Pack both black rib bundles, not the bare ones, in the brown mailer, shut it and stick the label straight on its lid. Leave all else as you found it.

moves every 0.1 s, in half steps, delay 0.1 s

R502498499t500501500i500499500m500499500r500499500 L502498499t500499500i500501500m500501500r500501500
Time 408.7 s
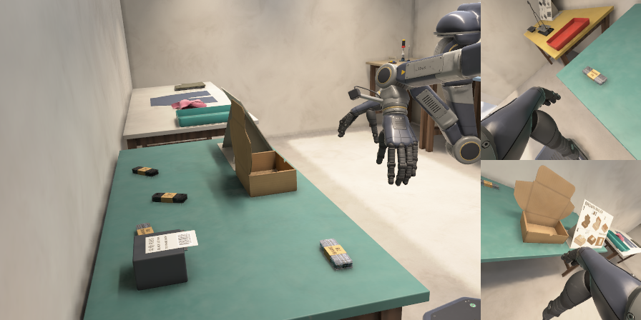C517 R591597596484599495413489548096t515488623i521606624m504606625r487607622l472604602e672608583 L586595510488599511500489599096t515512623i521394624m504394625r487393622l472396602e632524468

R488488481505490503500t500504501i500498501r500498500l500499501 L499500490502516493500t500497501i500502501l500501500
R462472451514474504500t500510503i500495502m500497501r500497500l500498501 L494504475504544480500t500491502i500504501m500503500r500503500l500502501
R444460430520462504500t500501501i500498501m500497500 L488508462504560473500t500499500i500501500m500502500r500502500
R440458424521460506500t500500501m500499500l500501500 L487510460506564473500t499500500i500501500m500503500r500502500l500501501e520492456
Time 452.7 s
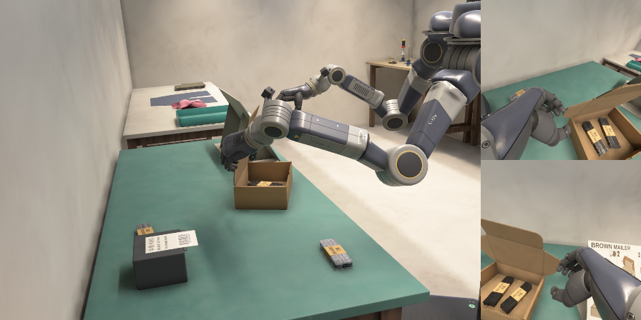C517 R530582619463583457407471524031t515524624i521569625m504570625r487570621l472572609e637591652 L496587530514571569598500481026t515474624i521433625m504433625r487432622l473430609e586584482

R420526534468490468500t501512497i500494498m500496499r500498500
R438518514479494478500t500505499i500498500m500499500
R474506502490498492500t501510497i500495499m500498499
Rt500498501i500502501m500500501
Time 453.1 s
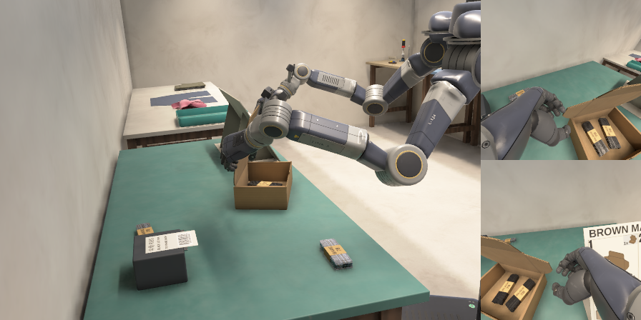C517 R515587628488576436402500519020t516532623i521566625m504568625r487568621l472570609e621578656 L496587530514571569598500481026t515474624i521433625m504433625r487432622l473430609e586584482

Rt499494502
Rt499492502
hold
hold
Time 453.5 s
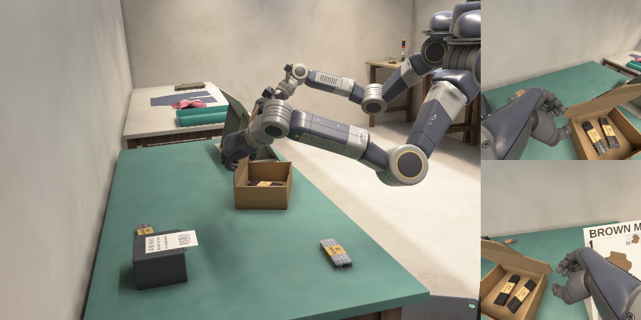C517 R516587628487576436402500519025t515527624i521567625m504568626r487568621l472570609e621578656 L496587530514571569598500481026t515474624i521433625m504433625r487432622l473430609e586584482

R502502498 L500500502
hold
hold
R502498500 L502498500
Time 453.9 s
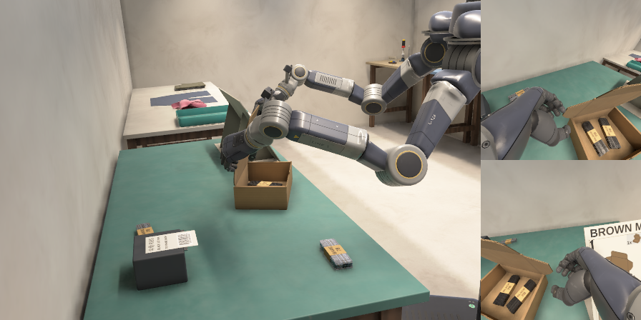C517 R515588628487576436402500519026t515526624i521567625m504568626r487568621l472570609e621578656 L496587530514571569598500481026t515474624i521433625m504433625r487432622l473430609e586584482

Le499492488
Le501482469
Le501476461
Le501474459
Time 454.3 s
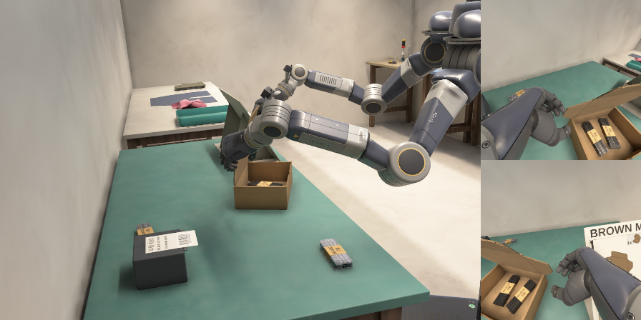C517 R515587628487576436402500519026t515526624i521567625m504568626r487568621l472570609e621578656 L496587530514571569598500481026t515474624i521433625m504433625r487432622l473430609e586582479

Le501470459
Le500468461
Le500466463
Le498462466
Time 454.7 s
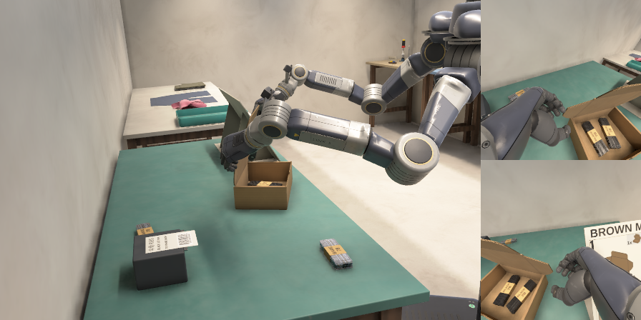C517 R515588628487576436402500519026t515526624i521567625m504568626r487568621l472570609e621578656 L496587530514571569598500481026t515474624i521433625m504433625r487432622l473430609e587576470

Le497460468
Le497468478
hold
hold
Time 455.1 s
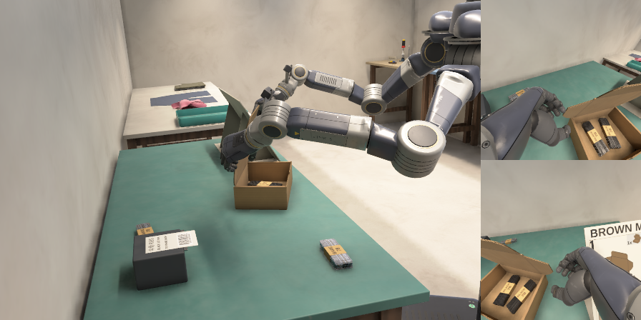C517 R515587628487576436402500519026t515526624i521567625m504568626r487568621l472570609e621578656 L496587530514571569598500481026t515474624i521433625m504433625r487432622l473430609e587568463

hold
hold
R506460472510504506500 L544500521500524516500t500502500i500497500m500498500r500498500l500498500
R510420444520506514500e492484508 L585502542499546531500t500505500i500495500m500495500r500495500l500495500
R513404431522508518500e482474510 L599502548498554537500
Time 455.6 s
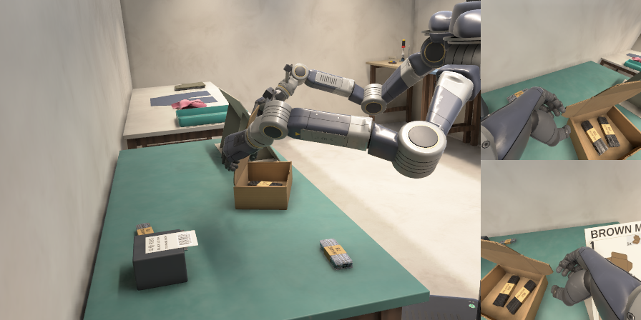C517 R515585626485577438402498521026t515526624i521567625m504568626r487568621l472570609e621578656 L499588532515572568596504474027t515474624i521433625m504432625r487432622l473430609e588570463

R513406431522508516500 L593504549498554537500t500504500i500496500m500496500r500496500l500496500
R511410428522508516500 L580510556498554537500t500503500i500497500m500497500r500497500l500497500e512526516
R508416426525508519500 L564516559498554537500t500504500i500496500m500496500r500496500l500496500e497516521
R512430415529510520500 L547524563498556535500t500504500i500496500m500496500l500496500e478510531
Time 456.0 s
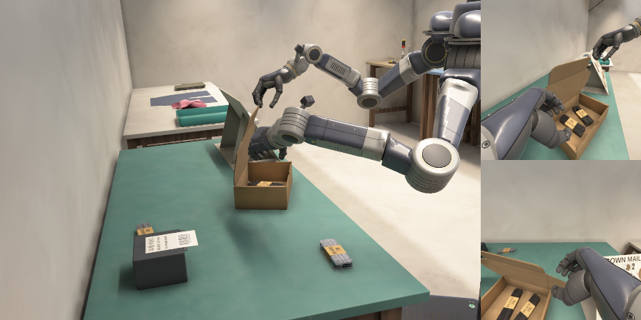C517 R517564611472584453405482525026t515526624i521567625m504568626r487568621l472570609e616571657 L519589543520578560574528439037t515479624i521427625m504427625r487426622l473424609e595579464

R516446404532512524500 L529530567498556535500t500504500i500496500m500496500r500496500l500496500e461504544
R515474394534512525500 L510536572498554537500t500504500i500496500m500497500r500496500l500497500e447494555
R514504390535514527500 L496544575498552537500t500504500i500496500m500496500r500496500l500496500e439484565
R514524390537514527500 L490554576498552535500t500504500r500497500e435478574
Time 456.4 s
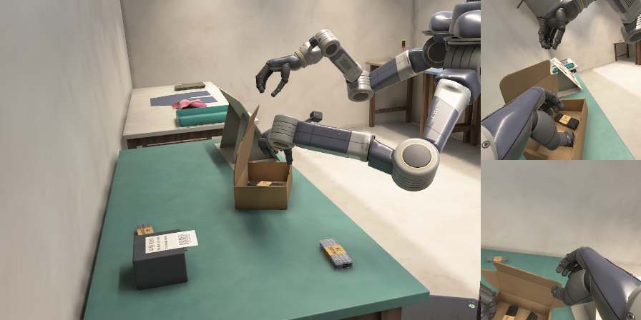C517 R519554589452585481413457525026t515526624i521567625m504568626r487568621l472570609e603563646 L525598559520585548527543414048t515484624i521421625m504422625r487421622l473419609e584579477

R514532398534512525500 L489562570497548533500i500497500m500497500r500497500l500497500e442480581
R511520438520506518500 L496572548499532525500e467494565
R506506480 L505578523501516512500i500499500r500499500e493508541
L518570506
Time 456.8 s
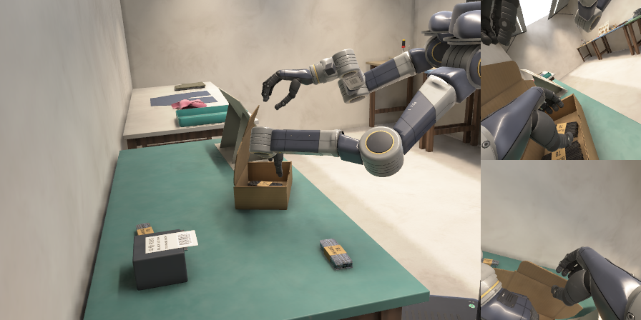C517 R520558572439579500423440521026t515526624i521567625m504568626r487568621l472570609e597563636 L523610571516589543493544410054t515487624i521418625m504418625r487418622l473416609e577576488

R503498503500500500500 L526552498498502502500
R503498503 L530526489498502502500
L536506486500506500500
L540500485500508500500
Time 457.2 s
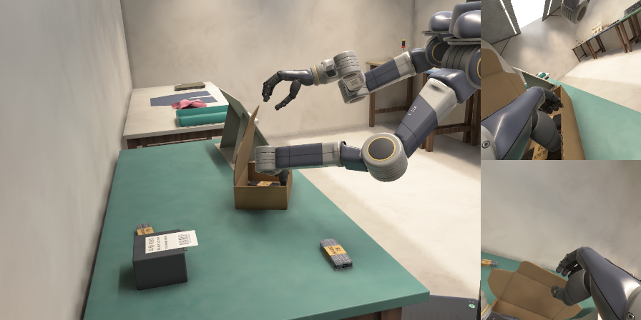C517 R521559572438579501423440521026t515526624i521567625m504568626r487568621l472570609e597563636 L528622571515589542490544411054t515488624i521418625m504418625r487418622l473415609e580581489

L540500485500508500500
L540498485500508500500
L538498485500506500500t500501500
L523498493500504500500
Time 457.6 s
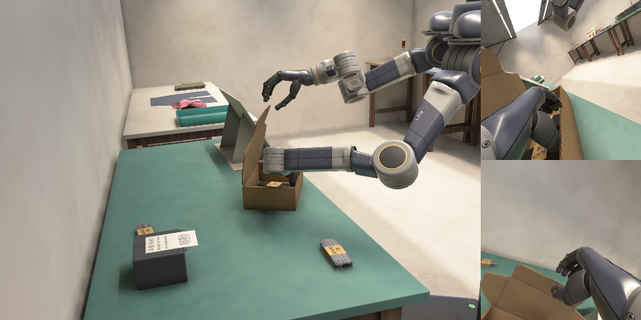C517 R521559572438579501423440521026t515526624i521567625m504568626r487568621l472570609e597563636 L537622567518589541484544412054t515488624i521418625m504418625r487418622l473415609e586585484

L510498498
hold
Li501501500
hold
hold
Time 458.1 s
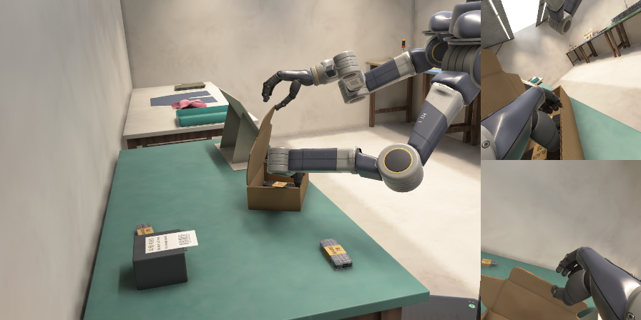C517 R520559572438579501423440521026t515526624i521567625m504568626r487568621l472570609e597563636 L538622566519589541483544412055t515488624i521418625m504418625r487418622l473415609e587586484

R504496501 Le493492497
R505496503 L504498499
R505496503
L504498501
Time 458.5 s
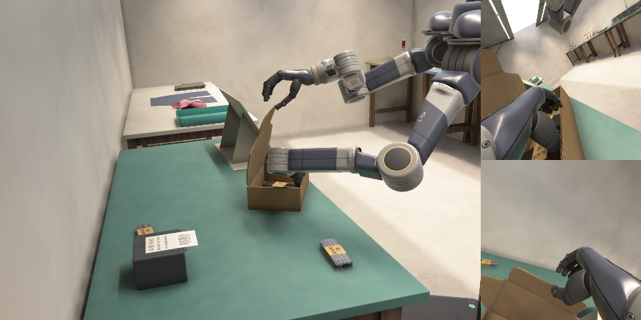C517 R521558573438579501423440521026t515526624i521567625m504568626r487568621l472570609e597563636 L538622566519589541483544412055t515488624i521418625m504418625r487418622l473415609e586585483

hold
hold
R494524501499496496500t500505500i500495500m500494500r500495500l500495500
R486546503498490492500 Li501500500
R485548505498490492500t500505500i500495500m500494500r500495500l500495500 Li501500501
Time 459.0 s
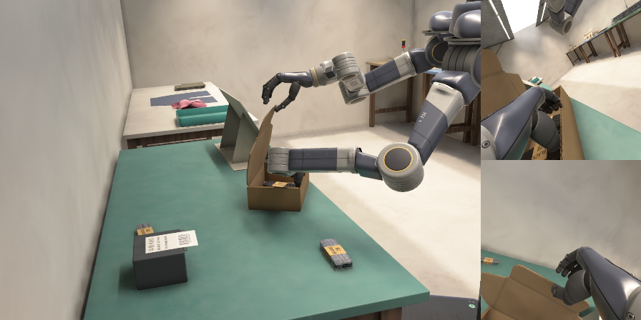C517 R520562573440580499421441519022t515528624i521565625m504565626r487566621l472568609e598564637 L539622566519589541483544412055t515488624i521419625m504418625r487418622l473415609e586585483

R487538505499494494500t500504500i500495500m500494500r500495500l501495500
R495520503t500504500i500495500m500494500r500495500l501495500
R500506500499498496500t500504500i500495500m500494500r500495500l500496500
Rt500504500i500495500m500494500r500495500l500496500
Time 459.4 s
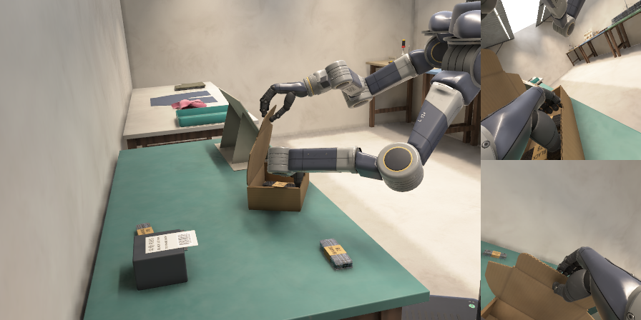C517 R517569573443582496418445517009t515534624i521558625m504557626r487559621l473561609e601567638 L538622566519589541483544412055t515488624i521418626m504418625r487418622l473415609e586585483

Rt500504500i500495500m500494500r500495500l500496500
Rt500505500i500494500r500495500l500496500 Li500500499
Rt500505500r500495500l500496500
Rt501507497i499496498m500497498r500493500l500492500
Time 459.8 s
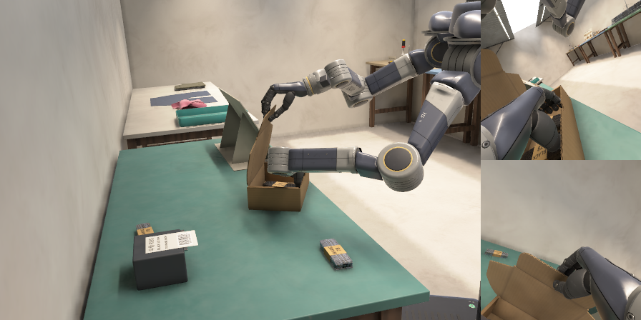C517 R517569573444583496418446516001t515537625i521553626m504552626r487553622l472557609e600567638 L538622566519589541483544412055t515488624i521419626m504418625r487418622l473415609e586585483

Rt502518492i499491495m501494496
R502500502500500502500t503528486i499486493m501491495r501496498
R506500501500500510500t504530485i499486493r501495498
R510502500502502520500t503529486
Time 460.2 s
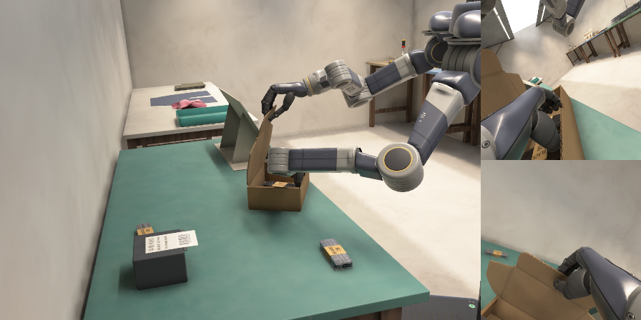C517 R517569573443582496418445516000t515539624i522552625m504551625r487550622l472550609e601567639 L539622566519589541483544412055t515488624i521418625m504418625r487418622l473415609e586585483

R508506500505502532500l501498499e519522510
R505510503507502539500r502494497
R501516504508500543500 Li500499500
R497524505509502541500
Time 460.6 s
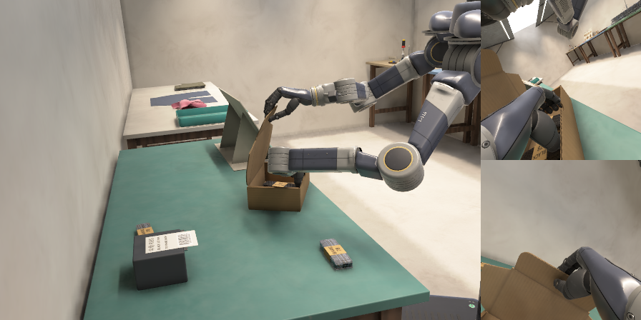C517 R518570573425566500434426513000t516539624i521552625m504551625r487550622l472552610e604572640 L539622566519589541483544412055t515488624i521419625m504418625r487418622l473415609e586585483

R493530504508504535500
R487534505505504530500t502521491i499488495m500494497r500496498l501497499
R482538504503504522500t500507498i499496499m500497499r500498499l501499500e503512487 Lt501499501i500499501
R480542504501506514500t500498500i500501500m501500500r501500500l500501500e497506484
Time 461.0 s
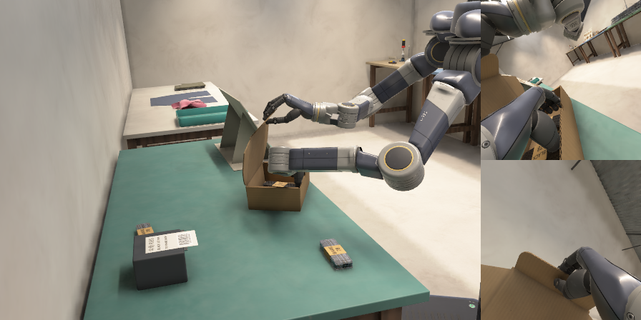C517 R516572573410544504456410508000t516540623i522553625m504552626r487551622l472552610e609578640 L539622566518589541483544412055t514489624i521418625m504418625r487418622l473415609e586585483

R482542504499506506500t500497500i500502500m501501500r501501500l500502500
R489542505498506500500t500496500i500503500m500502499r500502499l500504500
R497544503497504495500t500496500i500504500m500503499r500503500l500505500 Lt501500500
R500546502495502489500t500487500i500514500m500512499r500517500l500517500 Li500501499
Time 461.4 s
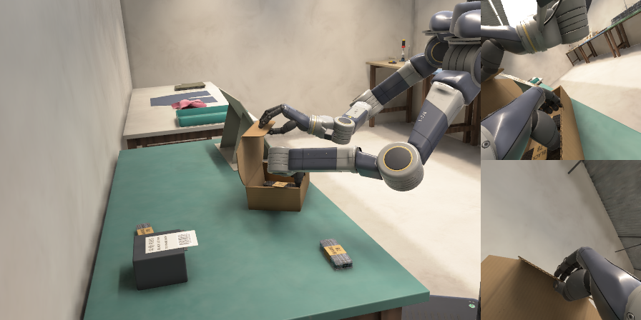C517 R513579574409540508461408509006t515535624i521556626m504557626r487556623l472555610e609580637 L539622566519589541483544412055t515488625i521417626m504418625r487418622l473415609e586585483

R497546503494500483500t500485500i500516499m500512499r501513498l500515500
R491542504493500477500t500487500i499512499m500511497r501510498
R489534505492500475500t500497501i499503500m500503497r501507497l500505499 Li501500500
R489528505492500475500t500503501m500497497r500503497 Lt501500499
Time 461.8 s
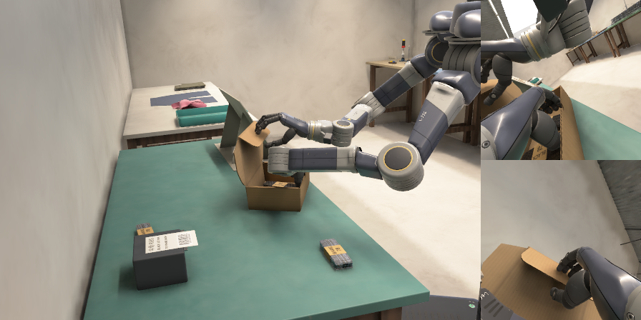C517 R512587574414550507451414512039t515520624i521571625m504577626r488574622l472570610e610582636 L539622566519589541483544412054t515488625i521418625m504418625r487418622l473415609e586585483

R491518504494500481500t500504500m500494498r500499497
R498504502497500486500m500492499r500496500 L499494496r500501500l500501500
R524476497498502492500m500491499r500495502e495492507 L485474479500498500500t500494500i500503500m500501500
R548450493t500502500m500502501r499499502e501494512 L472448455t500488500i500507500m500503500r500505500l500505500
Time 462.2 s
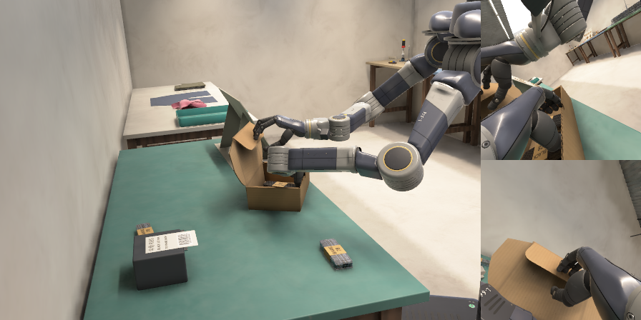C517 R512589574420560505441420514033t515524624i521570625m504574624r488573620l472572609e610581636 L538621565519589541483544412054t516488624i521418625m504418625r487418622l473416609e586585483

R561438507497500495500t501509498i500496499m500503501r499498501e509496523 L480426439500498500500t501478497i499512499m500506499r500504500l500504500
R564438529496500491500t501510498i500495499r500497500l500498500 L503416432500496498500t499500500i500502500m500503500
R559452563490498482500t500506499i500497500 L544424441499494496500i500499500m500502500r500502500l500501500
R549472592480494474500t499492502i500504501m500495501r500501500l500501500e558500575 L580438454499492494500m500501501l500501500
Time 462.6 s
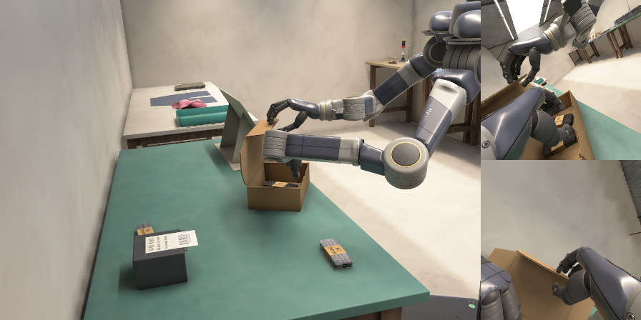C517 R524577577423564503437424516024t516532623i521566624m504575624r487570621l472572609e612581641 L536605551518589541486544411035t516475623i521426625m504423625r487422622l473420609e586580476

R536494615468490466500r500502500e578494591 L596444460500488492500e579526452
R522512624460486460500t499492501e588484593 L592444461501484487500t501500500i500501500m500502500r500502500l500502500e581524459
R512518618458486460500e582472584 L565444459500474480500t501495500i500502500m500501500l500502500
R508520609461488464500t500501500i500499500m500498500r500499500l500499500e570458575 L531444456500464473500t501500500i500499500r500502500l500503500
